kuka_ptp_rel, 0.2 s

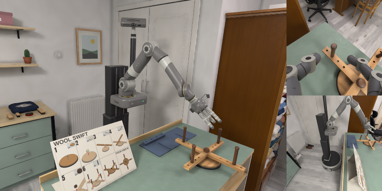R joints -2 33 6 105 80 26 -32, 748 192 248, 56 48 -68, 68 -73 4, 60, tips 0 -42 176, 30 125 157, 0 40 178, -30 124 158. Torso joints 850. Base. Camera 1265 -997 710, -69 68 -25, 70 72 4

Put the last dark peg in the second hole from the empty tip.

END
